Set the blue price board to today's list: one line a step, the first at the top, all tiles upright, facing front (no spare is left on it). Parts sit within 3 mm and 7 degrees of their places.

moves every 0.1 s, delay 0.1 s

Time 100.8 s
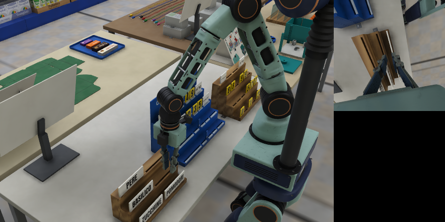C535 R502730482501600500582500443019e554591508

R479516456
R478517461
R479518468
R481520475
R483521481
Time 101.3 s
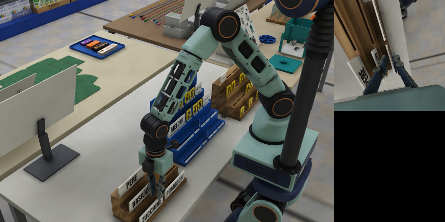C535 R490740459501600500582499443019e535604495

R489522490
R496522497
R500516500
R500509501
R500503501
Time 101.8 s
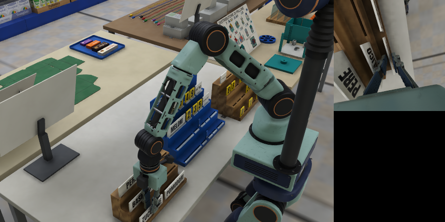C535 R487750456500600500582499443019e530610492

hold
hold
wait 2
R500500500500500500481
hold
hold
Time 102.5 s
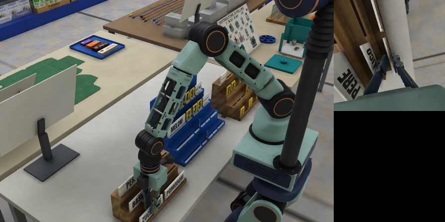C535 R487750457500600500582500443014e529611492

hold
hold
hold
R500493500
R500481500
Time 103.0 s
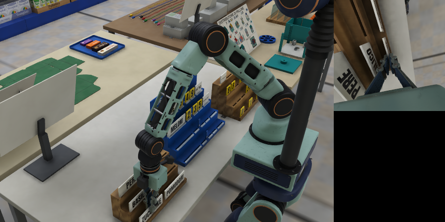C535 R487749457500600500582500443003e530610492

R500470501
R499464502
R501464507
R504466517
R509472527
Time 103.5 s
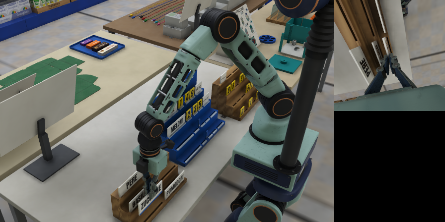C535 R488731460500600500582500443003e540600498

R512476535
R516481541
R518484546
R519488549
R520491551
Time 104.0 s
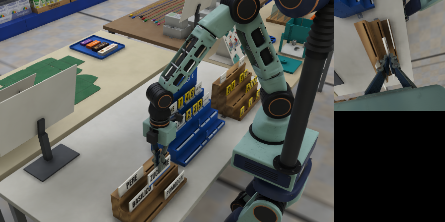C535 R495721481499600499582500443003e552592507

R521494551
R521496552
R521498552
R521500552
R520503551
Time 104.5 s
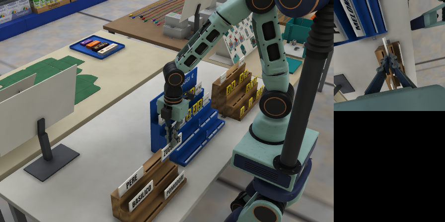C535 R508719511500600499582500443003e569585515

R520506551
R519509549
R517511545
R515514539
R512517533
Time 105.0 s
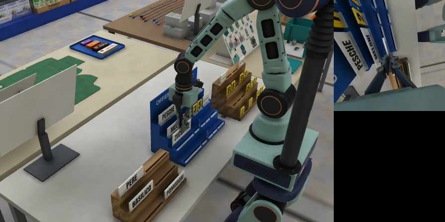C535 R518724537500600499582499443003e571586522

R508519522
R504521509
R500518502
R499512500
R500505500
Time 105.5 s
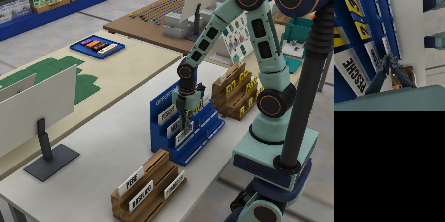C535 R520734542500600499582500443003e564589528

hold
hold
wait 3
R500501500
R500502500
R500503500
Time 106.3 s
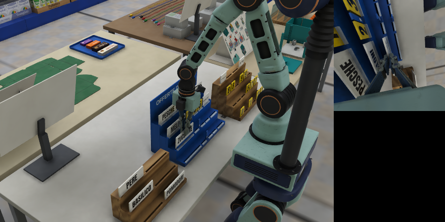C535 R520734542500600500582500443003e564589528

R500505500
R500506500
R500506500
R500505499
R500505499
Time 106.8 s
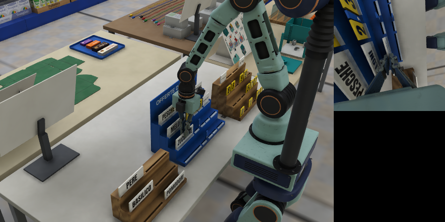C535 R520737542500600499582500443003e562590530

R500504500
R500502500500500500510
R500500500500500500508
hold
hold
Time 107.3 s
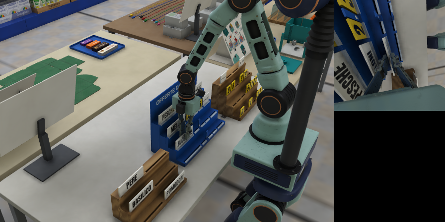C535 R520738542500600500582500443014e560591530

hold
hold
R500488500
R501476501
R508475507
R516481514
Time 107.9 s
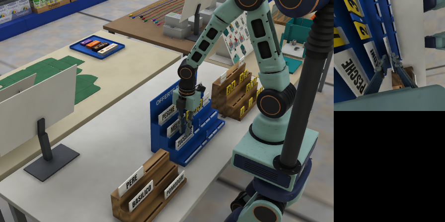C535 R521731543500600500582500443014e568588527

R523488519
R528492524
R533495529
R536498532500500499505
R539500534
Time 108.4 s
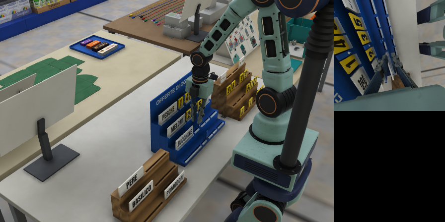C535 R535726555500600499582500443014e576585526

R541502535
R541504535
R541506536
R542507537
R542508536
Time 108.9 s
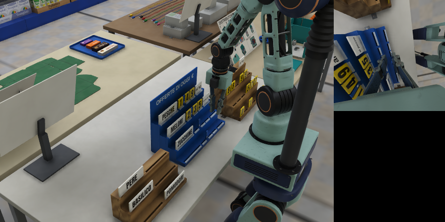C535 R557728574500600499582499443019e583586532

R542509537
R541511536
R539512535
R537513533
R534514530
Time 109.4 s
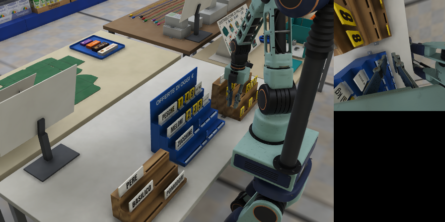C535 R579734594500600499582500443019e589590545

R530516526e507513524
R524518522
R518520517
R510522510
R504522504
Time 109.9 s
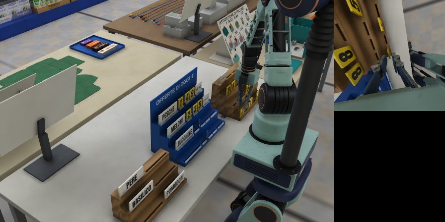C535 R592744606500600499582499443019e594598559

R500516500
R499508500
R499503499
hold
hold
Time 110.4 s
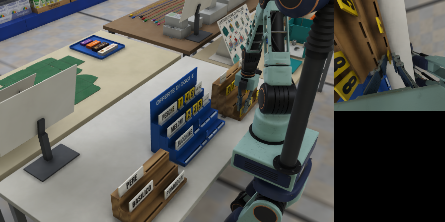C535 R592750606500600499582500443019e594602565

hold
hold
R500500500501500500481
hold
hold
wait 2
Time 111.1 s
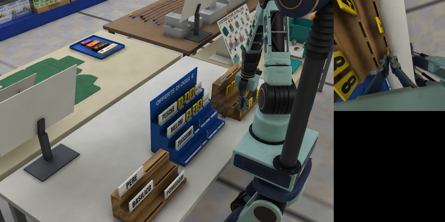C535 R592750606500600500582500443004e594602564

hold
R500493500
R500481500
R497474497
R490474490
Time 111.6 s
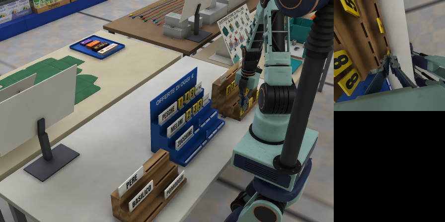C535 R592745606500600501582500443003e594598559

R483478483
R478480478
R473483474
R469485471
R467486468
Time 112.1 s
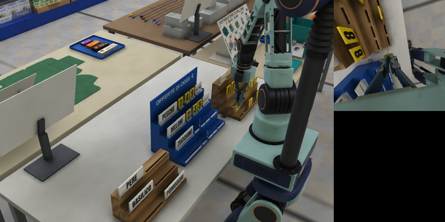C535 R583734596500600501582500443003e590591547

R465487467
R464489466
R464491466
R463492467
R462493469
